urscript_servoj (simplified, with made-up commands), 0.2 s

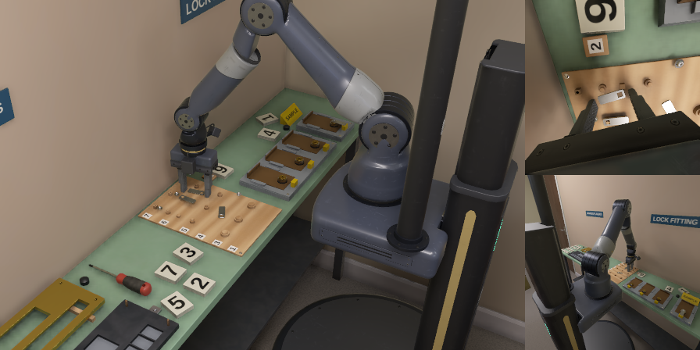R joints -12 55 87 0 38 93, 511 99 13, -1 0 -100, -99 -15 1, 57. Torso joints 473. Base. Camera -260 1253 1008, 37 -74 -57, -89 -46 2
servoj([-0.2140, 0.9636, 1.5246, 0.0023, 0.6616, 1.6289])
rq_move(123)
set_torso([0.473])
set_base([0.000, 0.000, 0.0000])

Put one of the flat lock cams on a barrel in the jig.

servoj([-0.2149, 0.9668, 1.5203, 0.0016, 0.6636, 1.6304])
rq_move(216)
set_base([0.000, 0.000, 0.0002])
